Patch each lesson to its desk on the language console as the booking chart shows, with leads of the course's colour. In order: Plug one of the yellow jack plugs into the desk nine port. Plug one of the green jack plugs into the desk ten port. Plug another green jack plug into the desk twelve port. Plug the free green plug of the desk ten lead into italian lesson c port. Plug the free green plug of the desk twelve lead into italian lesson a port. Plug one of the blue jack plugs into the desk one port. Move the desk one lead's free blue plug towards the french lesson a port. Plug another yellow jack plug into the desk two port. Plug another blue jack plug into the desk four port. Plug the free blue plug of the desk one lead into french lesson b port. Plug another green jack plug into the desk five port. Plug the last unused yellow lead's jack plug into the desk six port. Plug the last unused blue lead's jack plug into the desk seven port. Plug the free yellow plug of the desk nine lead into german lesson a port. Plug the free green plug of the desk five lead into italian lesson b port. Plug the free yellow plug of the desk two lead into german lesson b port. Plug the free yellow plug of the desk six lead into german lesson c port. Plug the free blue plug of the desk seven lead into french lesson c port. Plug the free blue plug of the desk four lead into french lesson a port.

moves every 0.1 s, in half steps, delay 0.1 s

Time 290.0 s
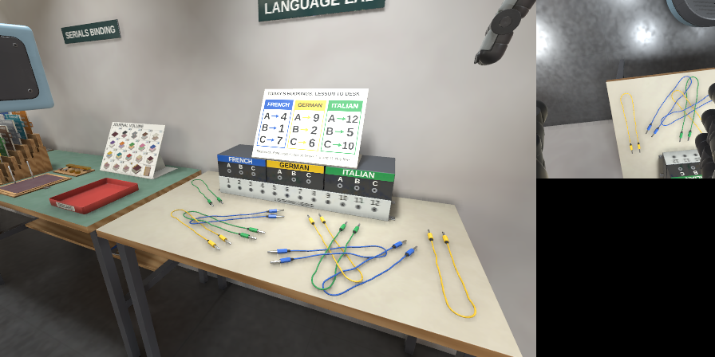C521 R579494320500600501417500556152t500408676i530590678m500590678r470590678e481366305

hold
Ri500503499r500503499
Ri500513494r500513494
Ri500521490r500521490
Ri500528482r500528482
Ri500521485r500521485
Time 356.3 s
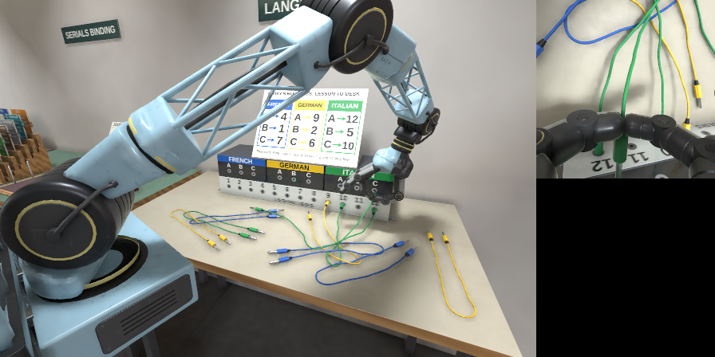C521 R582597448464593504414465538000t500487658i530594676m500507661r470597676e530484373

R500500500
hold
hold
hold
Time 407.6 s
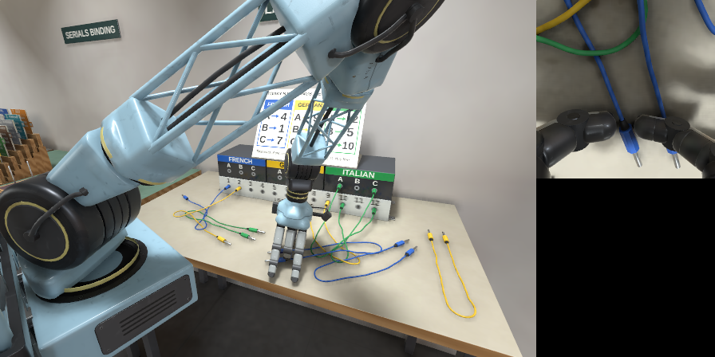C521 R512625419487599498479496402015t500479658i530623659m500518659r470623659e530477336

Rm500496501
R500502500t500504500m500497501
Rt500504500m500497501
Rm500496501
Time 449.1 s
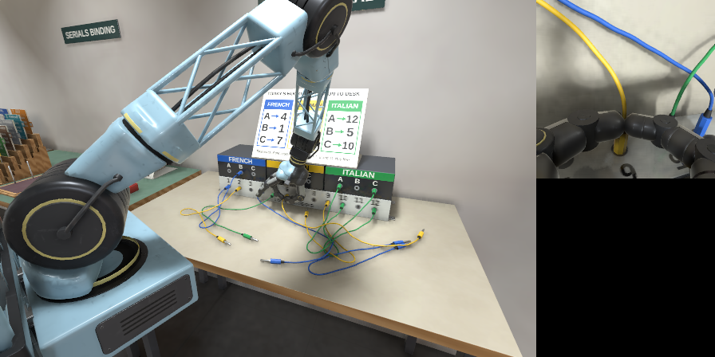C521 R512616491473593524412466532000t500487660i530596676m500508661r470595676e519476387

R499494489t500492500i500526483m500510499r500522487
R500478471t500491500i500517488m500512500r500516489
R506462452501502498500t500494499i500511491m500508501r500513490
R519444428499504496500t500498499
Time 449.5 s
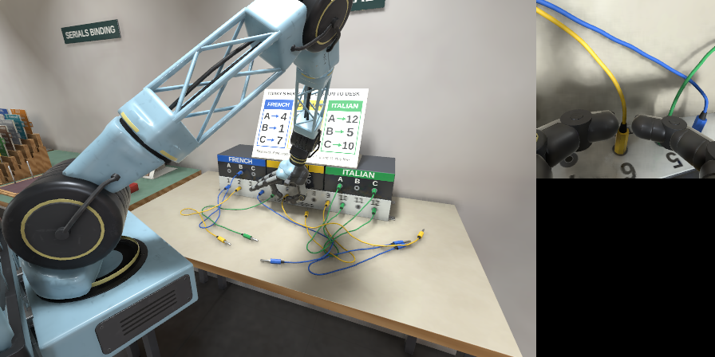C521 R512613487473593525412466532014t500480659i530621660m500518660r470620662e518473384

R532436411499506496500
R547436403499508496500
R557442402499508496500
R566448407498508493500
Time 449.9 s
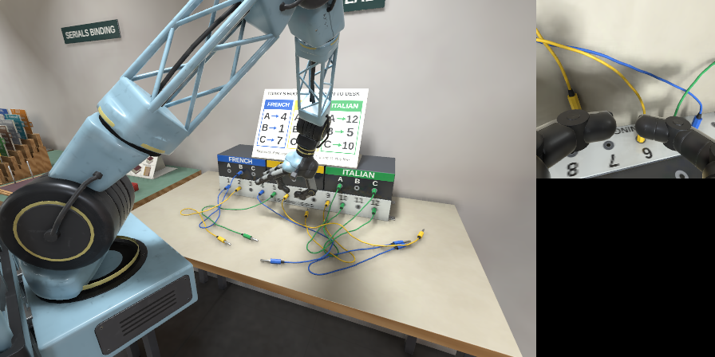C521 R520600468479594526412470537017t500479658i530624657m500519660r470624657e513460368

R574452411498508493500
R579458413500508494500
R586464417500508494500
R592470420498510493500
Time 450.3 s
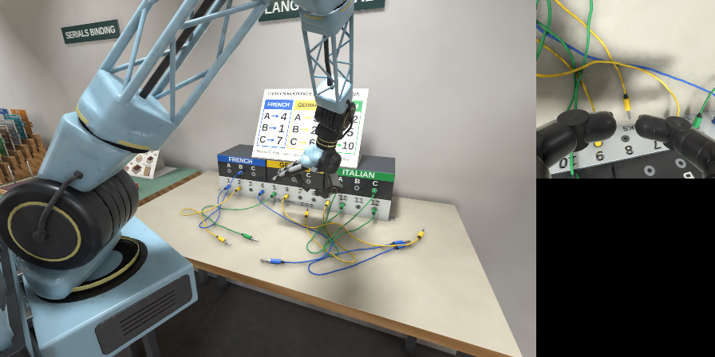C521 R536590449486595528413475542017t500479658i530624657m500519660r470625657e507452351

R596476426498510493500
R599482431498510493500
R604488434498510491500
R607496439498510491500
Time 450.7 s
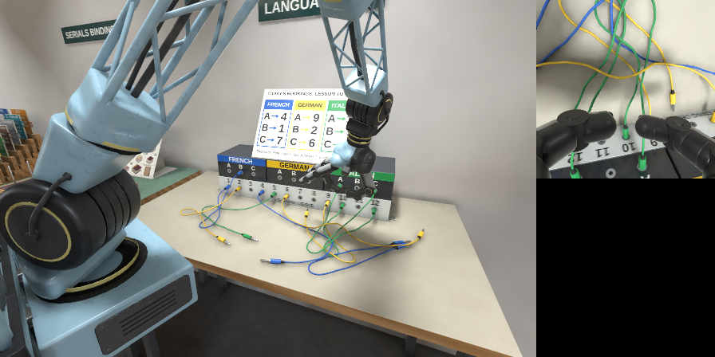C521 R557585434492596528415479548017t500479658i530624657m500519660r470625657e506450340

R612504445498510491500
R613518455496510491500
R608530464497512489500
R592544478499510489500
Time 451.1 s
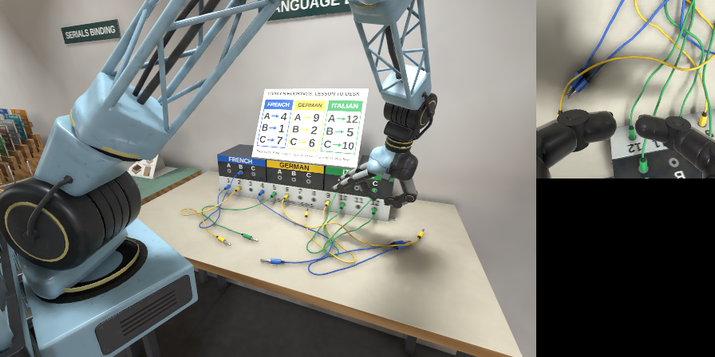C521 R581587423500596527418485555017t500479658i530624657m500519660r470625657e511455336

R572550489498508491500
R546550499
R524542505
R507524504
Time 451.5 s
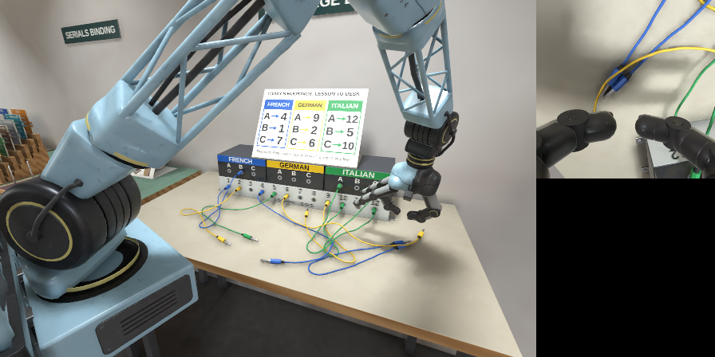C521 R595597420505596526420488558017t500479658i530624657m500519660r470625657e520464338

hold
R498498499501502498500
hold
R500500500
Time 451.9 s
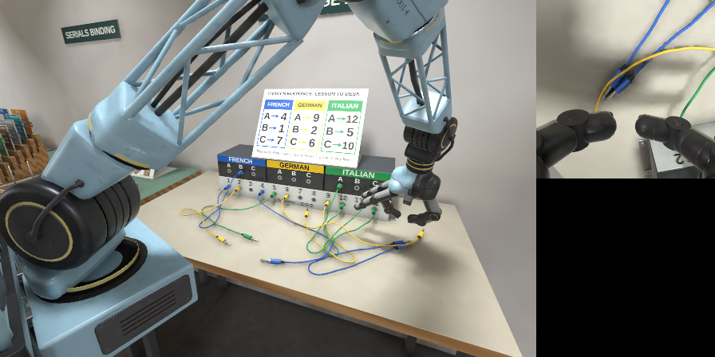C521 R595599421506596526420489559017t500479658i530624657m500519660r470625657e521465339

R498500501498498499500
R485502500494490505500
R468504497491482510500
R448508491487474515500
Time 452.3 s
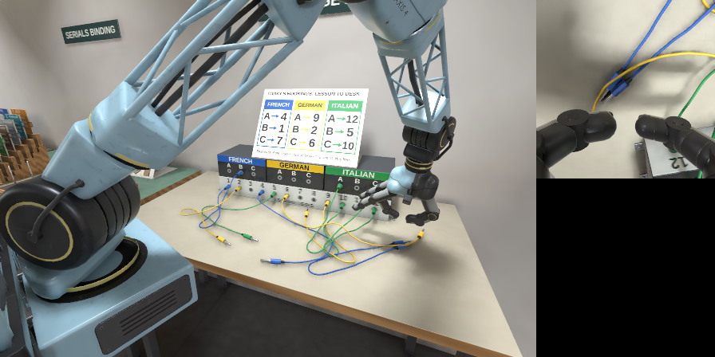C521 R593599421503597524417489555017t500479658i530624657m500519660r470625657e521465340

R434510489482468518500
R436514492483470516500
R445516497483474514500
R463520498487480511500
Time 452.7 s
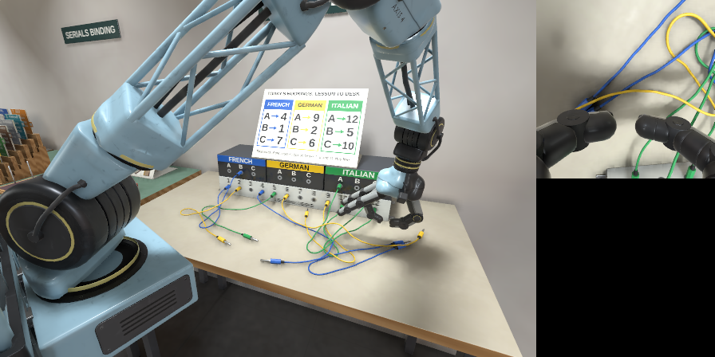C521 R580602418489599512409485538017t500479658i530624657m500519660r470625657e522466341

R480522498492486506500
R492514500
hold
hold
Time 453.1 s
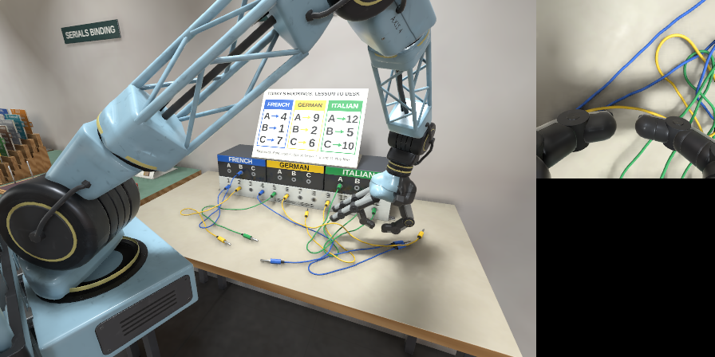C521 R576605418484599506406483531017t500479658i530624657m500519660r470625657e524469344

R500518500499500502500
R498538499
R498552501499500502500
R498554499499500502500
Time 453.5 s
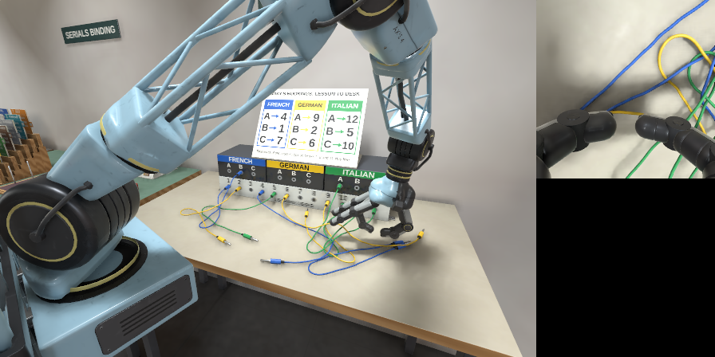C521 R576611418483598506407482531017t500479658i530624657m500519660r470625657e526471345

R497552497499500502500
R498546499
R498534501
R498524501
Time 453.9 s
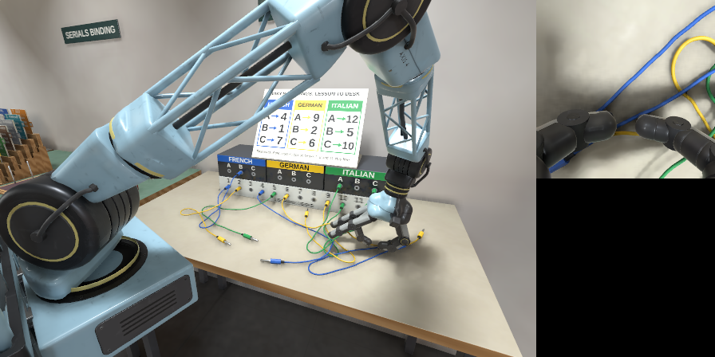C521 R575621418482598505407481531017t500479658i530624657m500519660r470625657e531477347

R498514499
R500510500
hold
hold
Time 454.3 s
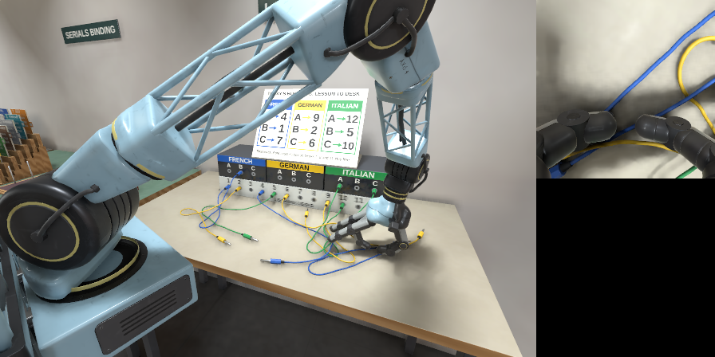C521 R575624418482598505407481531016t500480658i530624657m500519660r470625657e532479347

hold
R498502493
R494502484
R490502468
R489502457t500499501
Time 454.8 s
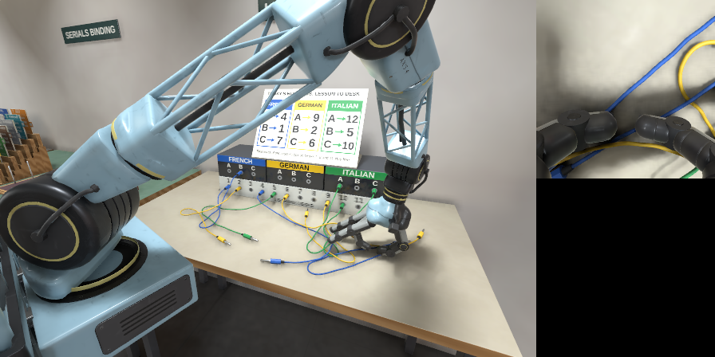C521 R575624417482598505407481531016t500480657i530624657m500519660r470625657e531479346

R490502447
R492500440
R495500436t500498501
R498500435
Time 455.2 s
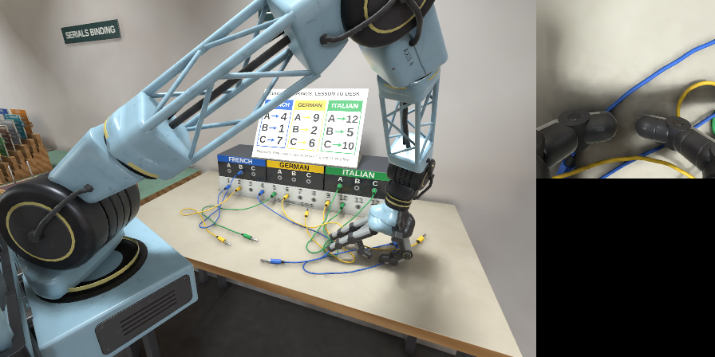C521 R573624406483598505407482531016t500480657i530624657m500519660r470625657e529476340

R501502440499502502500t500498501
R500500448
R501500461
R501500475
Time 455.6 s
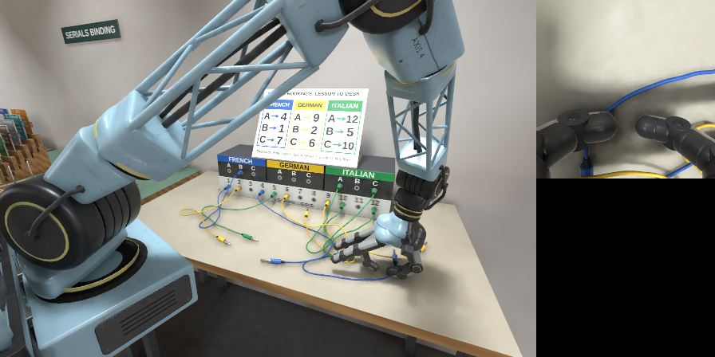C521 R573624394482598506407481532016t500480657i530624657m500519660r470625657e527474332

R501502488
hold
Rt500498502
hold
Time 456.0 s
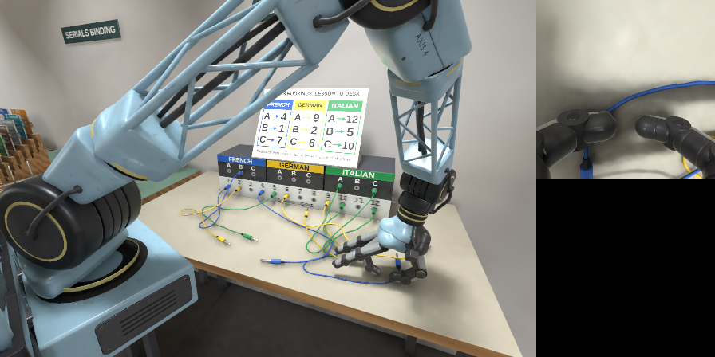C521 R573624390482598506407481532016t500479657i530624657m500519660r470625657e527473330

R501500496
R495500482
R490502464
R485502452
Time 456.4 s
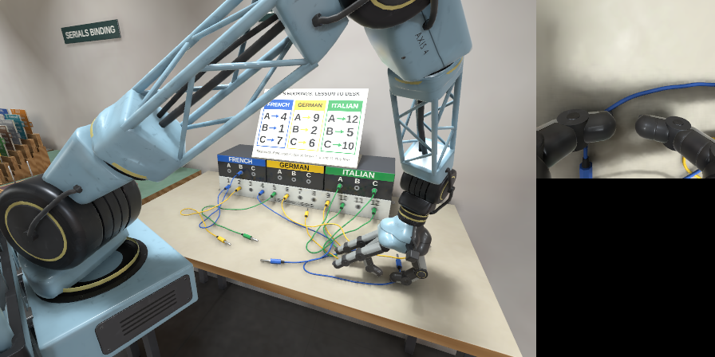C521 R572624389482598505407481532017t500479658i530624657m500519660r470625657e527473329

R485502450
R488502461
R493502475
R495502488
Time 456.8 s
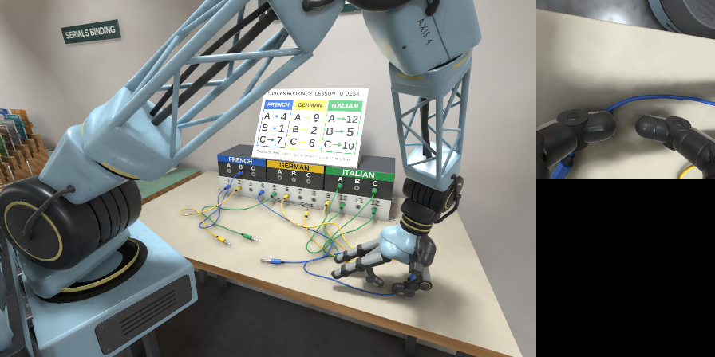C521 R570624380482598506407481532017t500479658i530624657m500519660r470625657e524470324

Rt500499501
hold
R500502500
R500500500
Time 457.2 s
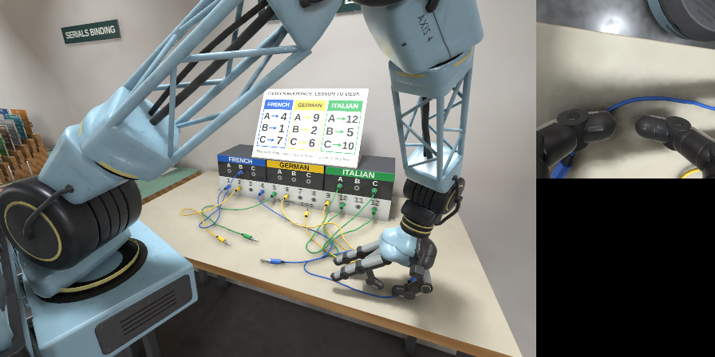C521 R569624378482598505407481532017t500479658i530624657m500519660r470625657e523470323

R500492500
R500480500t500499500
R500462500
R502446501501504498500t500501499
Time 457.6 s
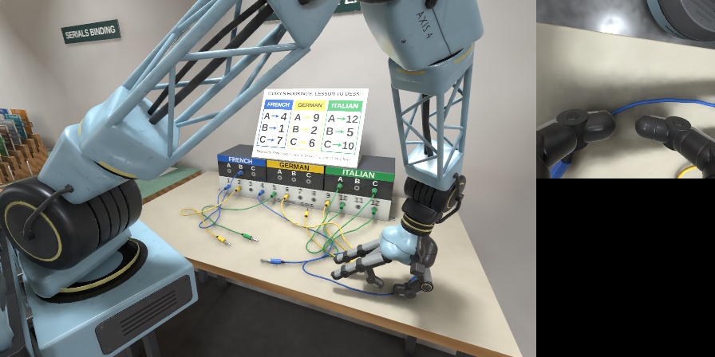C521 R569622378482598505407481532017t500478659i530624657m500519660r470625657e522469323

R512426503502514494500
R522414504503526490500
R537422509504540485500
R549444512504548480500
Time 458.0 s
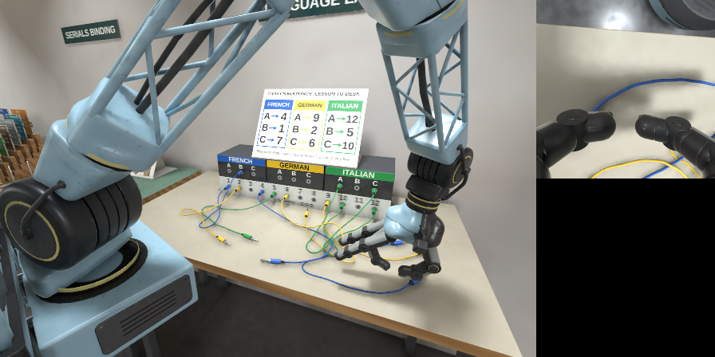C521 R572607379487599508410485541017t500479658i530624657m500519660r470625657e514459322

R549480516501546482500
R543508517501538484500
R530526513499524489500
R514530508500512494500
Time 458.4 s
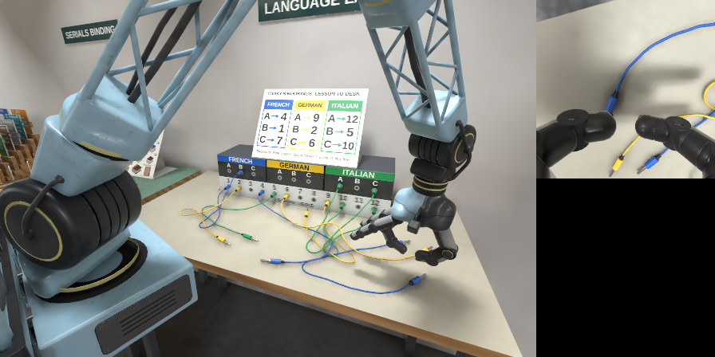C521 R582601382503599511427495568017t500479658i530624657m500519660r470625657e509453329

R505522504
R500508500
hold
hold
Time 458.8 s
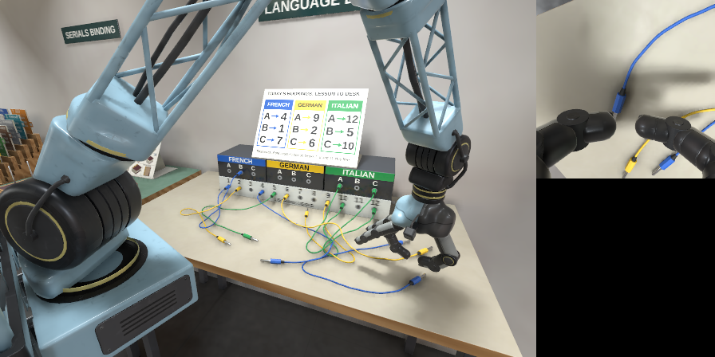C521 R584606383506599511431496572017t500479658i530624657m500519660r470625657e511455332

R502520501
R504540501500502500500
R505556504500506500500
R507558506501508498500
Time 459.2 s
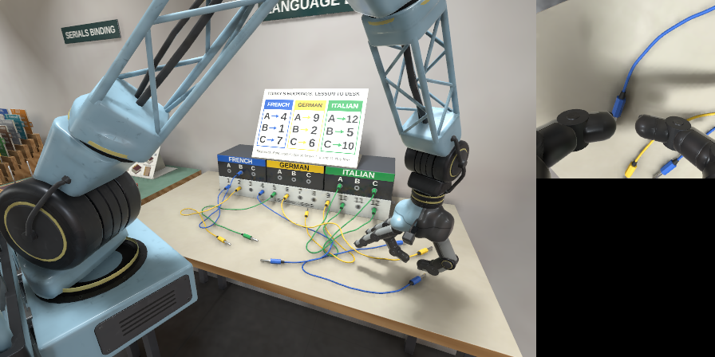C521 R585610383506599511431496572017t500479658i530624657m500519660r470625657e513457332

R505556506501506498500
R503548503
R502536501
R500524500
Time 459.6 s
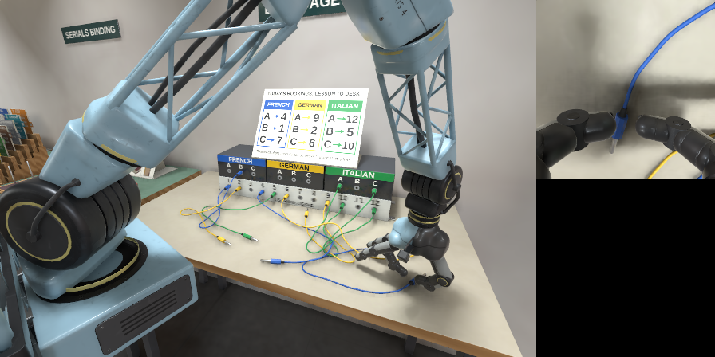C521 R586622384507599511434496575017t500479658i530624657m500519660r470625657e520464336

R500516500500500500500
R500510500
R500504500
hold
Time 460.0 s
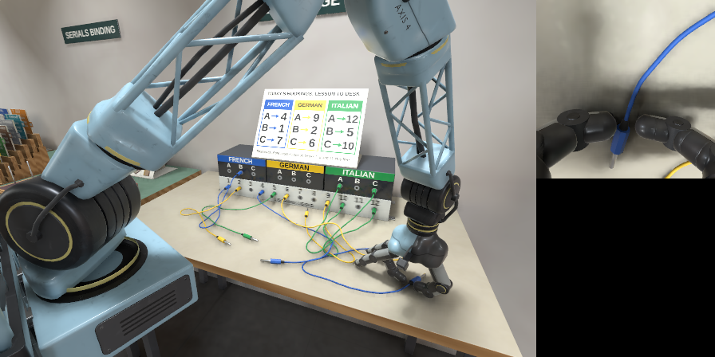C521 R586625384507599510434497575016t500479657i530624657m500519660r470625657e522466336

hold
R498504499t500502500m500497500
Rt500504500m500495500
Rt500504501
Rm500496501
R500502500t500503501m500496501
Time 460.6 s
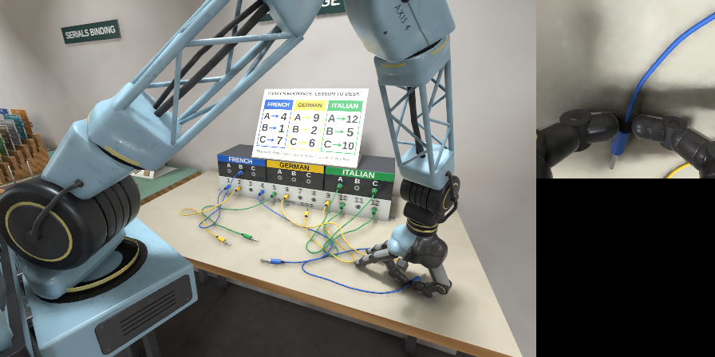C521 R586626384507599510434497575010t500482657i530624657m500515659r470625657e522466337

Rt500503501m500496501
R500500500t500499500m500499500
R498498499t500503498i500497503m500493496r500498501
R498492499t500508494i500493506m500485490r500495504
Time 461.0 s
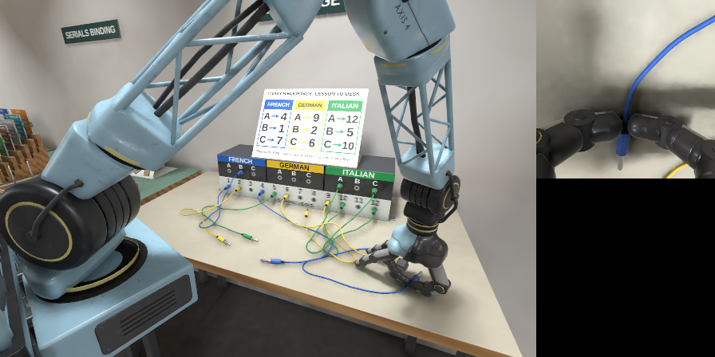C521 R586625384507599510434497575004t500485658i530624657m500512660r470625657e522466336

R498482499t500514492i500493506m500478486r500493506
R491466504t500510495i500492506m500486492r500492506
R476450510t500506497i500492506m500490495r500492506
R452442530t500505498i500492506m500491496r500492506
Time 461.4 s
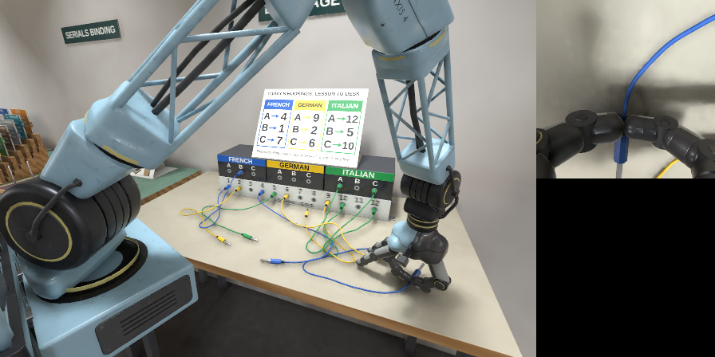C521 R585622384507599511434497575000t500487656i530618663m500508658r470618662e519463336

R431442551i500492505r500492505
R418452568t500506498i500492505r500492505
R416462574i500492505m500491495r500492505
R418470576t500508496i500492505m500488493r500492505
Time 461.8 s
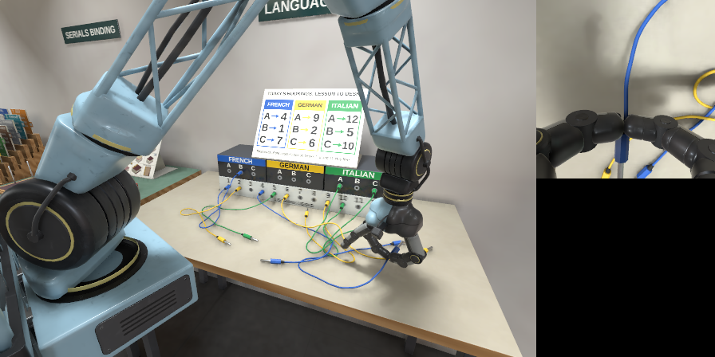C521 R572610393507599511434497575000t500487657i530608670m500508659r470608669e508452341

R417474578t500509495i500492504m500486491r500492505
R417476580t500508496m500488493r500493504
R416480582501498502500t500507497m500489494
R418484583500494506500i500496502m500490494
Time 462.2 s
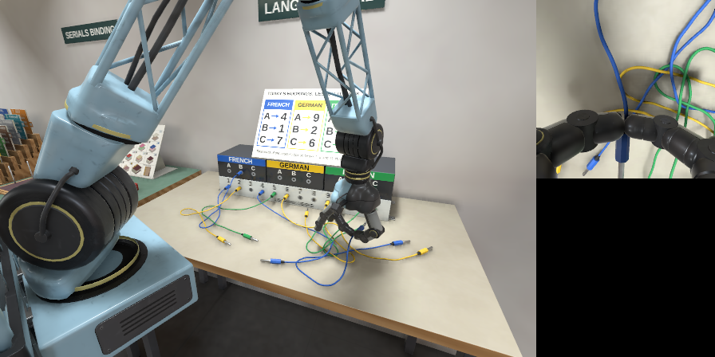C521 R554604410507599510434497575000t500487657i530598675m500508660r470599675e498445352

R420486583502490509500t500508496m500487493r500499500
R423488586503486511500t500507496m500488493
R425492587502484513500r500499500
R426498589502482515500t500509495m500486491r500498501
